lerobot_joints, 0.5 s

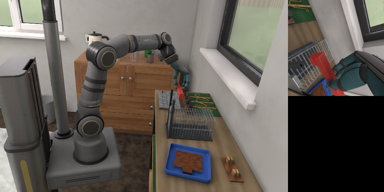R joints -6 6 22 87 -38 77 38, 462 83 238, -19 -35 -92, 96 -24 -10, 12, tips 11 28 106, 18 53 106, 3 53 106. Torso joints 428. Base. Camera 64 -753 621, 24 87 -43, 97 -24 6
{"j1.pos": -5.7, "j2.pos": 5.8, "j3.pos": 21.9, "j4.pos": 87.1, "j5.pos": -38.3, "j6.pos": 77.2, "j7.pos": 38.0, "grip.pos": 15, "thumb_x.pos": 10.7, "thumb_y.pos": 28.0, "thumb_z.pos": 105.9, "index_x.pos": 17.5, "index_y.pos": 52.5, "index_z.pos": 106.0, "middle_x.pos": 2.7, "middle_y.pos": 53.0, "middle_z.pos": 106.4, "t1.pos": 428.2, "forward.pos": 0.0, "left.pos": 0.0, "turn_left.pos": 0.0}

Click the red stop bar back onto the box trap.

{"j1.pos": -6.2, "j2.pos": 3.2, "j3.pos": 22.4, "j4.pos": 91.1, "j5.pos": -37.4, "j6.pos": 77.2, "j7.pos": 39.9, "grip.pos": 0, "thumb_x.pos": 12.3, "thumb_y.pos": 55.8, "thumb_z.pos": 95.1, "index_x.pos": 17.2, "index_y.pos": 38.4, "index_z.pos": 101.0, "middle_x.pos": 3.8, "middle_y.pos": 41.6, "middle_z.pos": 101.7, "t1.pos": 428.2, "forward.pos": 0.0, "left.pos": 0.0, "turn_left.pos": 0.0}
